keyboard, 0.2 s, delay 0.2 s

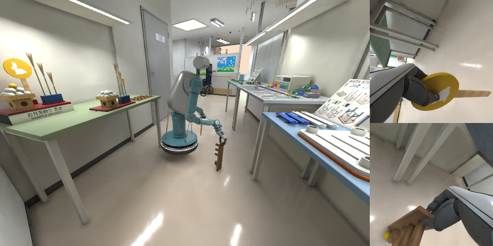R 370 703 1192, -5 100 2, 58 5 -82, 8, tips 13 31 125, 21 53 125, 4 55 125. L 255 699 1896, -23 88 42, -86 2 -50, 4, tips 15 -35 124, 21 -53 126, 4 -54 125. Base. Camera 1036, -1 37 93, 100 1 0

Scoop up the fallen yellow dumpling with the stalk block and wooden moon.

R> f1 x8 index 1 1 1 middle 0 1 0 L> x4
